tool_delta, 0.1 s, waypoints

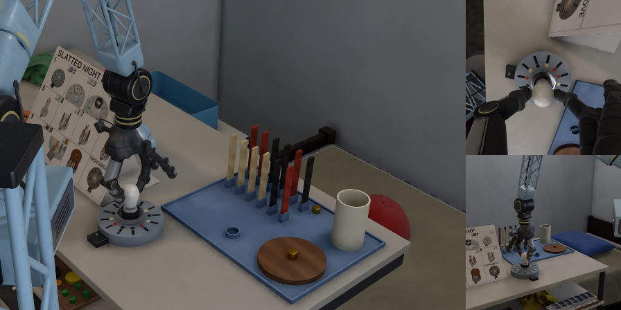R -197 943 1429, 0 100 0, 62 0 79, 40, tips 0 -34 176, 30 114 165, 0 29 178, -30 114 166. Base. Camera 1053, 3 51 86, 100 -5 0

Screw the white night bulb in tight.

R500500499500500574486t500508498i500490507m500490497r500490507 B501500500
